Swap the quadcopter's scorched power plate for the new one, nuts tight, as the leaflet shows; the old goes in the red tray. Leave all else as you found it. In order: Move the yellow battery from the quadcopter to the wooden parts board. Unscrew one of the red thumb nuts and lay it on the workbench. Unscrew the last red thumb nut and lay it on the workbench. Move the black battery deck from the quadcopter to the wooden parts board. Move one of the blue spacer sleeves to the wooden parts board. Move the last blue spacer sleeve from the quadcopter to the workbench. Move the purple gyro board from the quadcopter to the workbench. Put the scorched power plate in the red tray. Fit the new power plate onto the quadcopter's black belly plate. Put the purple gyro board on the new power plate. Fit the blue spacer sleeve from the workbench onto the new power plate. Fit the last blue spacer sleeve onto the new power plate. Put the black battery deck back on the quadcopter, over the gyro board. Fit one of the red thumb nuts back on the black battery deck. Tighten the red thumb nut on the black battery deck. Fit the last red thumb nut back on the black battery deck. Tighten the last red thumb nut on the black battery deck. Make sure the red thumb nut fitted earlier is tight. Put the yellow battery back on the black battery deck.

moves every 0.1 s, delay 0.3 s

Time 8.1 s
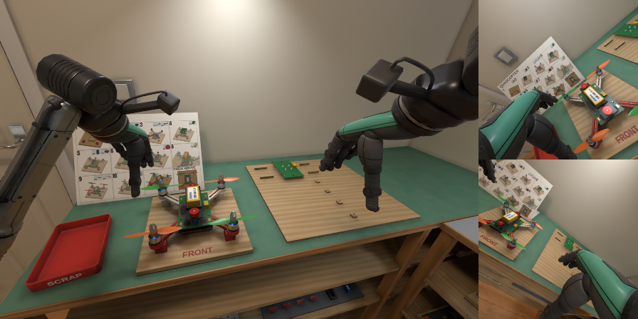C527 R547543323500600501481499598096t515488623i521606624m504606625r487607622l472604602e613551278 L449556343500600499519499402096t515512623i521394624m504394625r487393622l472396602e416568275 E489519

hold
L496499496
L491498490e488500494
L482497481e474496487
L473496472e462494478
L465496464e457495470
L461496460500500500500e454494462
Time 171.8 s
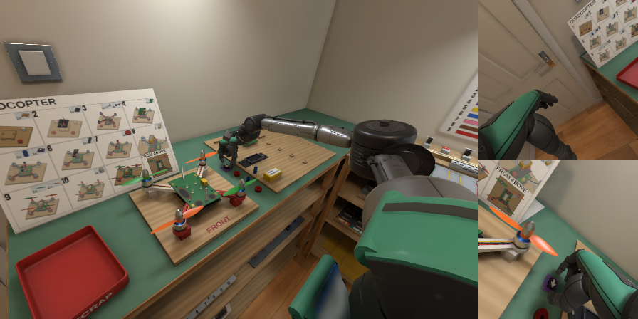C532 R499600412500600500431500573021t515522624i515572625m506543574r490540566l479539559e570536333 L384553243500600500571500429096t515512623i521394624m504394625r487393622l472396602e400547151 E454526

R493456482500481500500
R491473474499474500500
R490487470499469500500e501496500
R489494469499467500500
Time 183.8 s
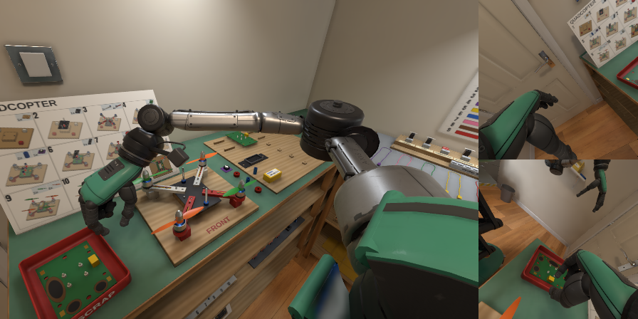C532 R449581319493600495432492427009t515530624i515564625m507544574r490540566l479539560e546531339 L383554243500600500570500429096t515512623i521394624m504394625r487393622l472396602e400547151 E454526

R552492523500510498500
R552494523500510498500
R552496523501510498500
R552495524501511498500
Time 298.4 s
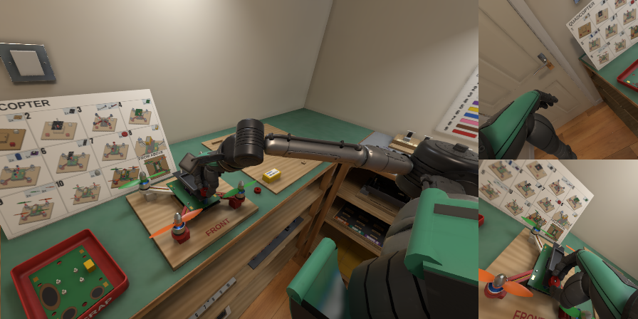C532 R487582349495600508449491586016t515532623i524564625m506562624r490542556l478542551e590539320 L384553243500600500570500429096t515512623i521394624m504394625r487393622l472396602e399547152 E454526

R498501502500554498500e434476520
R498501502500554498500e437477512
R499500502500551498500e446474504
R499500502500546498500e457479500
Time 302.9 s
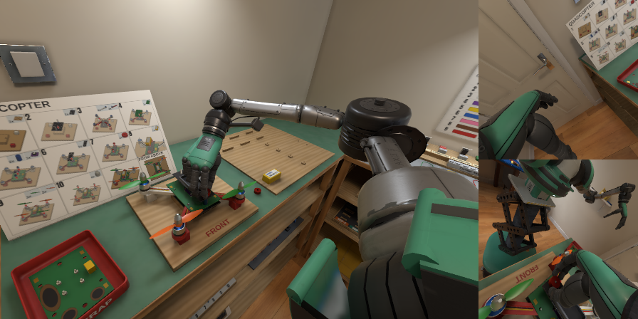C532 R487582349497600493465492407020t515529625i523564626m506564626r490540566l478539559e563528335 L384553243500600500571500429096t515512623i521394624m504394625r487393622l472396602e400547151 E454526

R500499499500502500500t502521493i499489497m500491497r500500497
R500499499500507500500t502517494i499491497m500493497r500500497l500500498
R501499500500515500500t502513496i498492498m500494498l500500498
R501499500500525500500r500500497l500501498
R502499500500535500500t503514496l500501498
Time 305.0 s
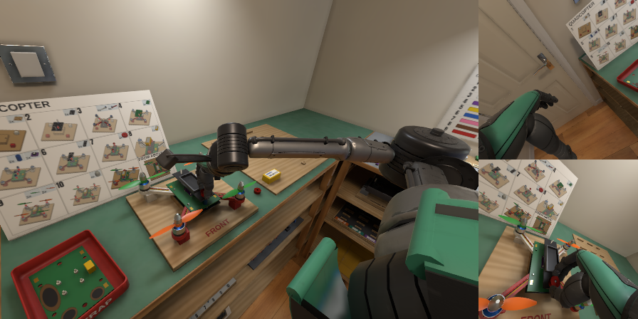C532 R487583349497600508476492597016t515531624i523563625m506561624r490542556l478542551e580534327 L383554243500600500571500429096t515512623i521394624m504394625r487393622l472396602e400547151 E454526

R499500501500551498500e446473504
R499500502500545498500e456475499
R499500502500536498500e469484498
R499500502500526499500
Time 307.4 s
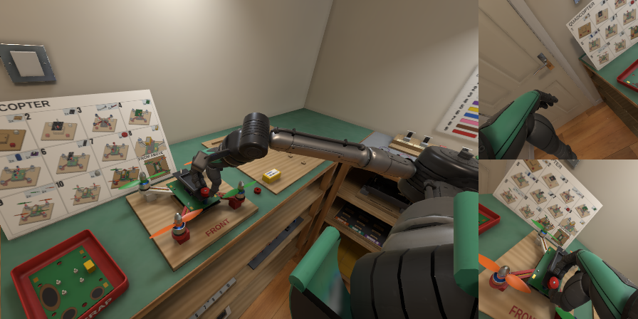C532 R487580349495600506423492563029t514525624i523569625m506569625r490540564l479538557e593542317 L384553243500600500570500429096t515512623i521394624m504394625r487393622l472396602e399547151 E454526

R500500502498451501500l500501501
R499499501498448501500
R498499501498445500500
R498500501499444500500
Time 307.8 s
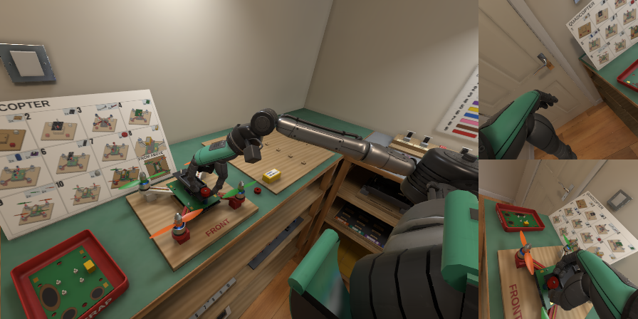C532 R488580349493600502400493499030t514524625i523569625m506569625r490540566l479538559e592541318 L384553243500600500570500429096t515512623i521394624m504394625r487393622l472396602e400547151 E454526

R498500500499448500500e448478526
R498503499498461500500
R499505499498475500500
R500505499499488499500
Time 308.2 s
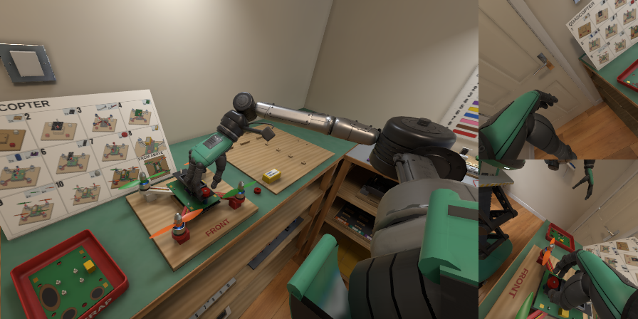C532 R488580350494600496429493429030t514524625i523569625m506569625r490540566l479539560e576532330 L384553243500600500571500429096t515512623i521394624m504394625r487393622l472396602e400547151 E454526

hold
R500499500500499500500
hold
hold
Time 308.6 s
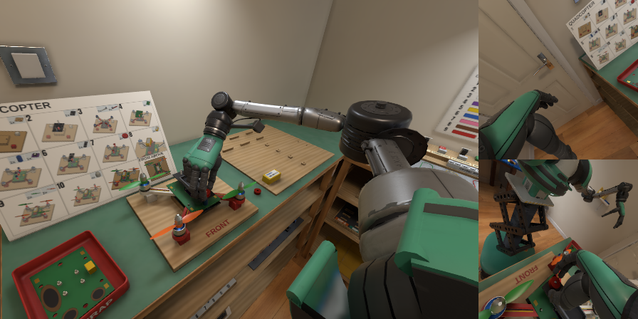C532 R487583349497600492463492407030t514524625i523569625m506569625r490540566l479539560e564529335 L383554243500600500571500429096t515512623i521394624m504394625r487393622l472396602e400547151 E454526

Rt501505500i500498500m500496500
Rt501506500i500492500m500495500
Rt500506500i500491501m500495500
Rt500501500i500496500m500495500
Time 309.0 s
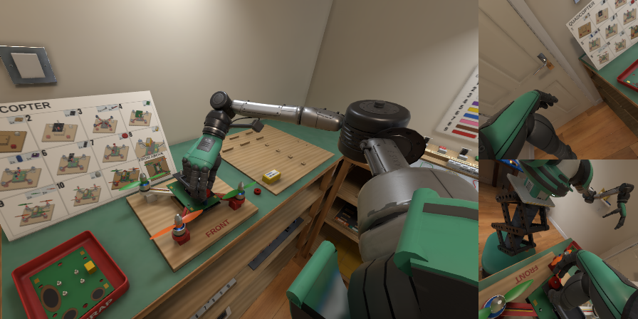C532 R487582349497600492464492407030t514524625i523569625m506569625r490540566l479539560e563529335 L383554243500600500571500429096t515512623i521394624m504394625r487393622l472396602e400547151 E454526

Rt500503499m500499500
Rt501511497i500496498m500496498r500500499l500500499
Rt502519494i499493497m499494496r500500497l501500497
Rt502517495i499493498m499494497
R500500500500502500500r500500497l501501497
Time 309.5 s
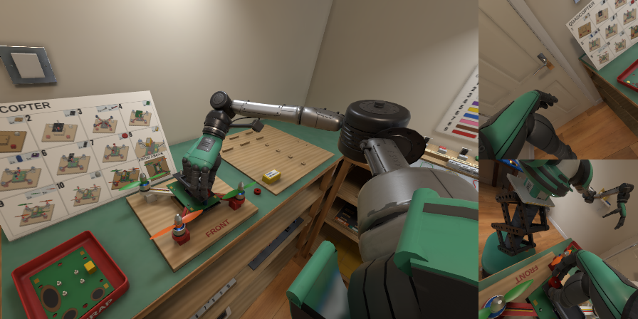C532 R487582350497600492464492407020t515528625i523563625m506563626r490540566l479539559e563529335 L383554243500600500571500429096t515512623i521394624m504394625r487393622l472396602e400547151 E454526

R500499500500507500500t502515496m500494498r500500497l501500498
R501499500500515500500i499492498r500500497l500500498
R501500499501525500500r500500497l500500498
R501500499501535500500
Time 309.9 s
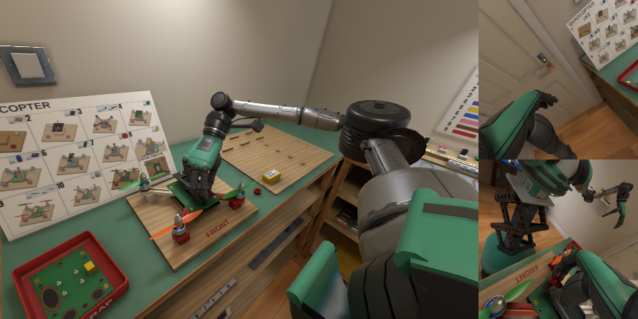C532 R487583350497600492462492408017t515531624i524563625m506563625r490540562l479540556e564529335 L383554243500600500571500429096t515512623i521394624m504394625r487393622l472396602e400547151 E454526

R501500499500544500500r500501497l500501498
R502500500500550500500t502516495m500493497l500501498
R501500499501553500500t502518494i498491497m500492497
R501500499501553500500t503519493i498489496m500490496r500501499l500501499e535523471
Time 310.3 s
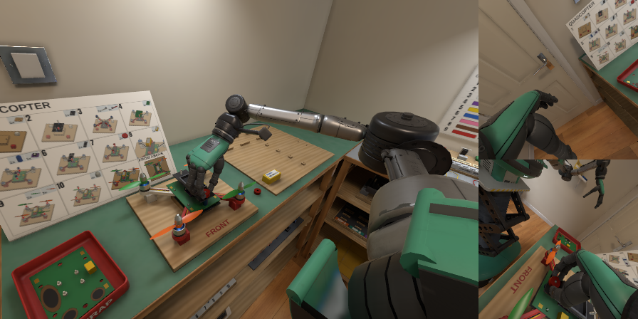C532 R487583350494600495428492431017t515531624i524563625m506563625r490540559l479540554e574532331 L383554243500600500571500429096t515512623i521394624m504394625r487393622l472396602e400547151 E454526

R501500499501551501500t503520493l500501499
R500500500501548501500r499501499e515514483
R500500500500547500500r499501499
R500500499500547500500
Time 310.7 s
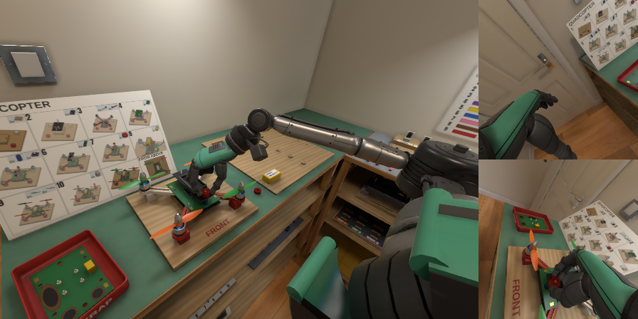C532 R487582349492600500400492499016t514531624i524563625m507563625r490541557l478541552e590539320 L384553243500600500570500429096t515512623i521394624m504394625r487393622l472396602e400547151 E454526

R499500499501548500500
R499500500501549500500
R499500500500551500500e462476533
R498500500500553499500e448468536 Le501498498
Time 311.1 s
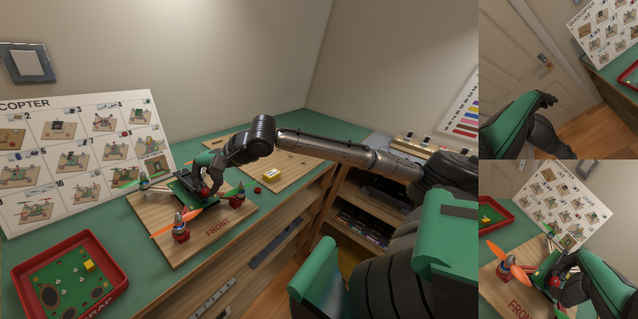C532 R488582349494600506423491563016t514531624i524563625m507562625r490542556l478542551e594542316 L384553243500600500570500429096t515512623i521394624m504394625r487393622l472396602e400547152 E454526

R498500501500554499500
R499501501501554498500t505520493r500501499e433470528
R499500501500555498500
R499500501500555498500e438478513 Le500499500
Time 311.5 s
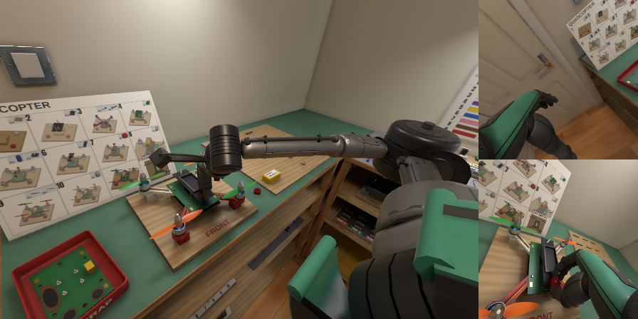C532 R487582349498600509486491599016t514531624i524562625m507562625r490542556l478542551e580534327 L383554243500600500571500429096t515512623i521394624m504394625r487393622l472396602e399547151 E454526

R499501501499551498500t506521493m499492497e447476505
R499500501500545498500e457477500 Le500500500
R499500501500537499500e470484498
R500500501499526499500e479492498
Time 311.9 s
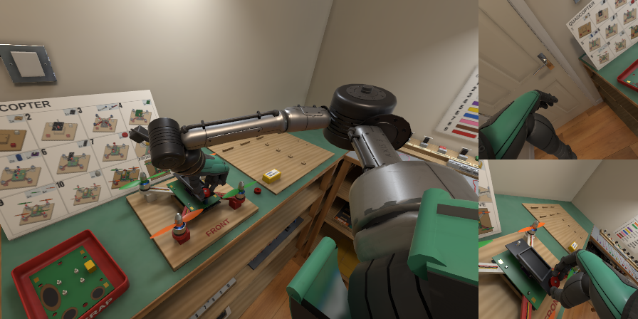C532 R487582349504600508559491580016t513531624i524561625m507562624r490543556l478542551e555523336 L384553243500600500571500429096t515512623i521394624m504394625r487393622l472396602e400547151 E454526

R500500501499516499500t507521493e488493498
R500500500499508499500
hold
hold
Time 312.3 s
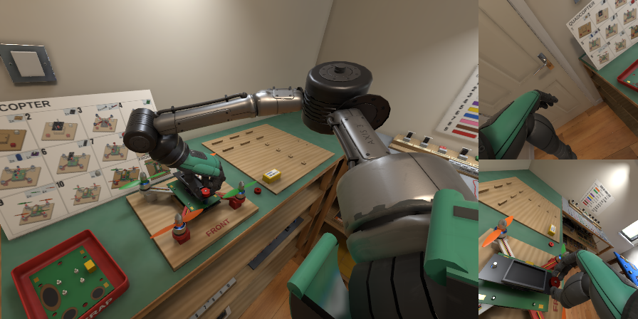C532 R487582349508600505589491545016t513531624i524561625m506563625r490543556l478542551e542516336 L384553243500600500571500429096t515512623i521394624m504394625r487393622l472396602e400547151 E454526

R501497499500492500500t504517495i498493498m500492497
R501494499500482501500t501506498i499497499m500497499
R501495500500469501500t499500500i500501500m500501500e522496498
R502498500500458500500t498497500m500503500e532497497
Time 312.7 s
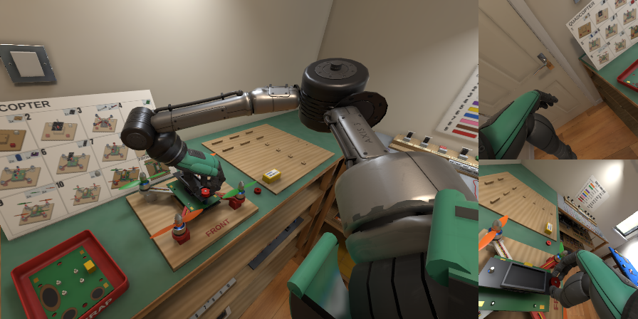C532 R487582349509600504590490542015t516531624i524561624m506563625r490543556l478542551e540515335 L384553243500600500570500429096t515512623i521394624m504394625r487393622l472396602e400547151 E454526

R502500499500451500500t498494501i501505501m500504500
R502501499499452500500t498494500i501504500m500504500
R501503499500462500500t499493500i500505500m500505500r500500501l500500501
R501505499501475500500i500505500r500500503l501498503
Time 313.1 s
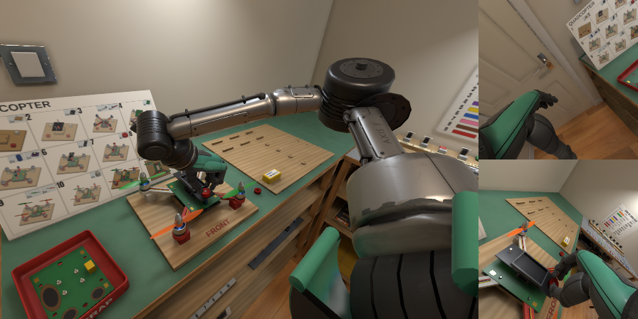C532 R487580350505600508559490580015t517532624i524561624m506564625r490543556l478542551e549514335 L384554243500600500570500429096t515512623i521394624m504394625r487393622l472396602e400547151 E454526

R500505499500488500500t500497501i500504501r500499504l501498505
R500502500500496500500i500503501r500498507l500499503
Rr500499504l500499502
Ri500504501r500501503l500500502
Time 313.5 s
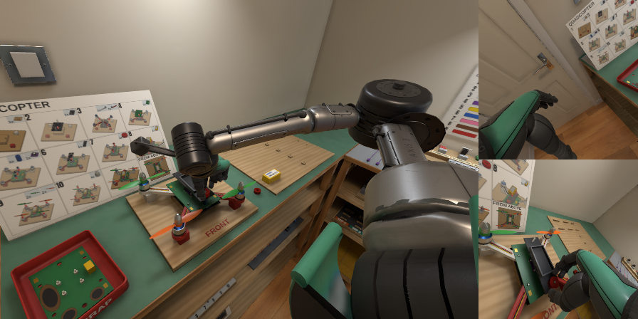C532 R487582349502600509514490598028t515525624i524566624m506569625r490542558l478541553e564520333 L383553243500600500571500429096t515512623i521394624m504394625r487393622l472396602e400547151 E454526

Rt500504500i500500501m500498501r500499504l501499504
Rt500506500i500497501m500493501r500499503
Rt500506499i501496500m500496500
Rt500505500i501495500m500494500
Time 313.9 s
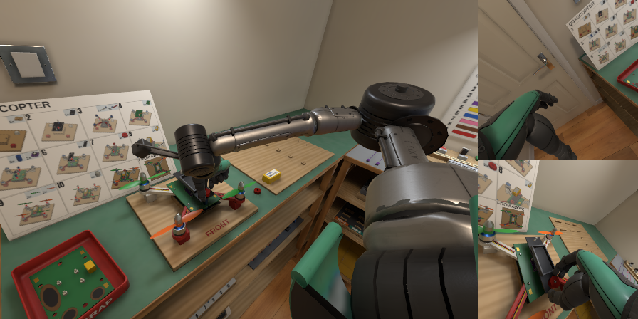C532 R487582349502600510513490599028t515524625i523567625m506569625r490541563l478539557e566521333 L384554243500600500571500429096t515512623i521394624m504394625r487393622l472396602e400547151 E454526

Rt500504499i500498499m500498499
Rt501511497i499496499m500496498r500500498l500501498
Rt502518494i498493497m500493496r500500497l501500497
Rt502515496i499493498m500495498l501500497
R500499501500501500500t502515496m500495498r500500497l501501497
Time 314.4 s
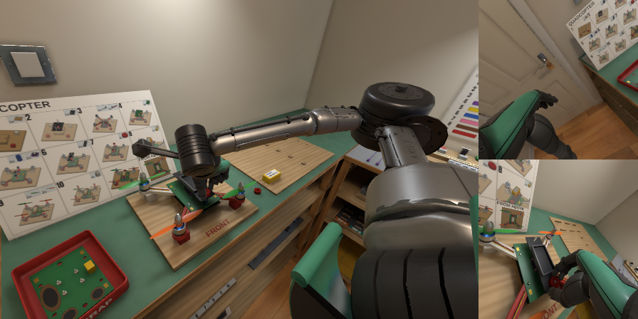C532 R487582349502600510513490599019t515529625i524563625m506563625r490540566l479539559e566521333 L384554243500600500571500429096t515512623i521394624m504394625r487393622l472396602e400547151 E454526

R499499501500504501500t502516495i499492498m499494498r500500497l501500498
R499500501500509500500t502517494l500500498
R499500502500516500500t503519493i498491497m499493497r500500497l500500498
R499500501500522500500t504520493m500492497l500500498
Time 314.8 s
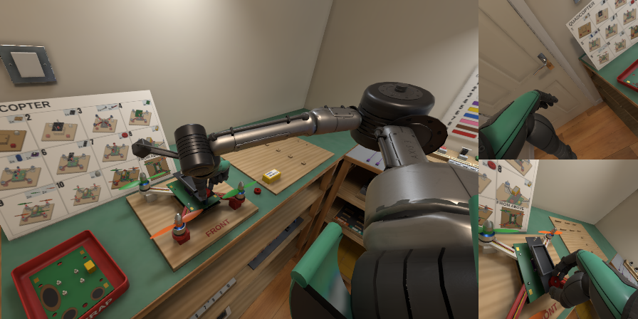C532 R487582349502600509514491599017t515530624i524562625m506562625r490540562l479540555e566521333 L384554243500600500571500429096t515512623i521394624m504394625r487393622l472396602e400547151 E454526

R499499501500528500500r500501497l500501498
R499499501500533500500t506520493e466491504
R500500501500535499500t505513496i499496498m500493497r500501498l500501499
R500499501500534499500t506514496r500501499l500501499
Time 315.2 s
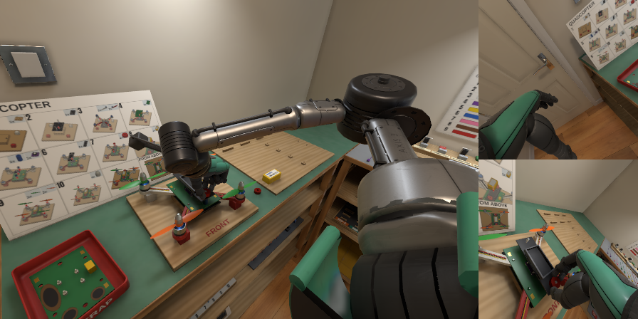C532 R487582349503600509539491592016t513531624i523561625m506563625r490540559l479540553e559519334 L384554243500600500571500429096t515512623i521394624m504394625r487393622l472396602e400547151 E454526

R500499500500530500500t506517495i499495498m499491496
R500500500500525500500t506513496i499496499m499492496r499501499l500501499e483498500
R500500500500519500500t506514496r499501499
R500499500500513500500t507516495i499494498m500491496e489491497
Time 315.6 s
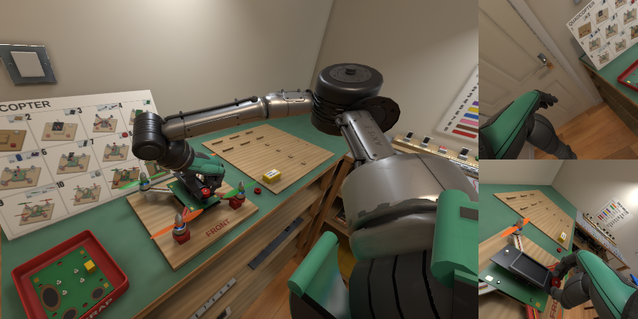C532 R487582350507600506577491563016t513531624i523561624m507564625r490541557l478541551e546516336 L384553243500600500571500429096t515512623i521394624m504394625r487393622l472396602e400547151 E454526

R500499500500507500500t507518494i499493498m500490496r500501499
Rt507519494i499492498
Rm500489496
Rt508519494
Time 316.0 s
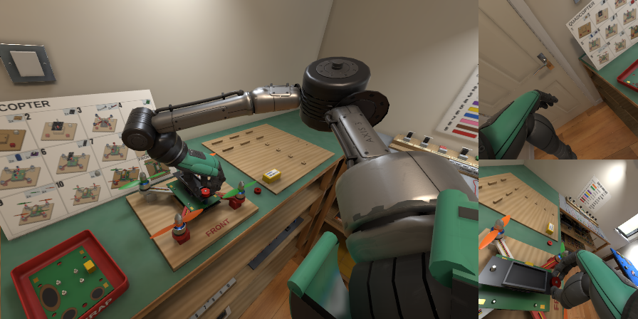C532 R487582349508600504590491542016t513531623i524561624m506563625r490542556l478542551e540515335 L384553243500600500570500429096t515512623i521394624m504394625r487393622l472396602e400547151 E454526

R501499500500499500500t506514496i498495498m500492497
R501496500500492500500t502505499i499498499m500497499
R501494500500483500500t499500500i500501500m500501500
R501494500500469500500t499499500i500501500m500502500
R501497499500458500500t499498499i501503500m500503500e531497497
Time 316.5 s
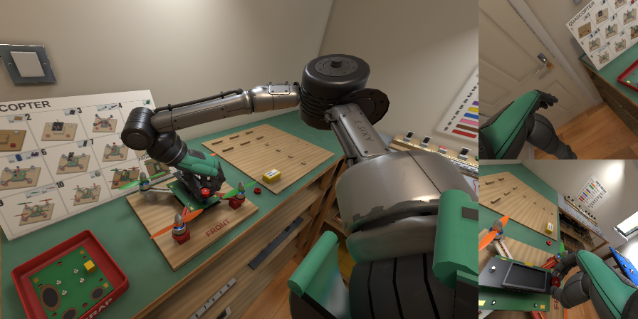C532 R487582350508600504590491542015t513532624i524561625m506563625r490543556l478542551e540514335 L384553243500600500571500429096t515512623i521394624m504394625r487393622l472396602e400547151 E454526

R502500499500452500500t500497500i500503500m500503500
R502501499500452500500t500496500i500504500m500504500
R501503499500462500500t501496500i500505500m500503500r500499504l500499503
R500505499500475501500t501497501i500505501r500499503e530518496
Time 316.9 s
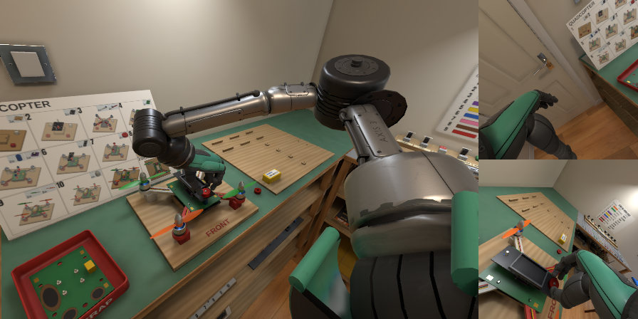C532 R487580350506600507566491575018t513530624i524562625m506565625r490543556l478542551e548513334 L384553243500600500571500429096t515512623i521394624m504394625r487393622l472396602e400547151 E454526

R500505500500488501500t502498501r500498507l501498506e516513498
Rr500499504l500499503e507508500
hold
Ri500502500r500500502l500500502
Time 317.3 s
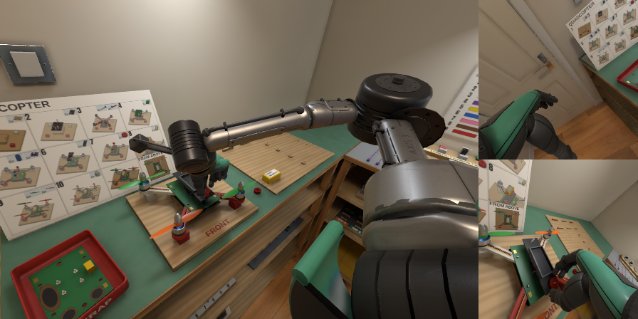C532 R487581349502600509516491598027t513526624i524567625m506569625r490542558l478541553e564519332 L384553243500600500570500429096t515512623i521394624m504394625r487393622l472396602e399547151 E454526

Rt500504500i500498500m500498500r500500504l501499504
Rt500506500i500496500m500496500
Rm500496500
Rt500500499i500496500m500496500
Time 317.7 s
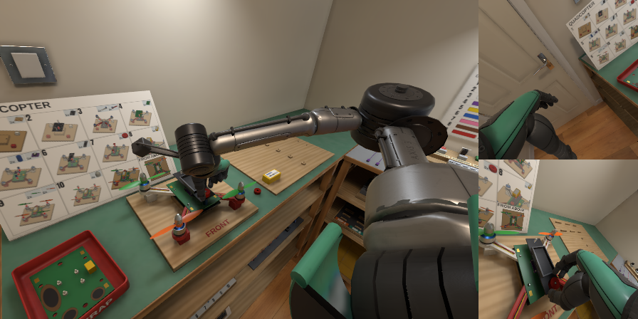C532 R487582350501600510513490599028t515525624i524568625m506569625r490541563l478540556e566521333 L383554243500600500571500429096t515512623i521394624m504394625r487393622l472396602e400547151 E454526

Rt500500499i500495500m500496500
Ri500494500m500496500
Ri500496500m500499500
Rt501506499i499497499m500499499r500500499l500500499
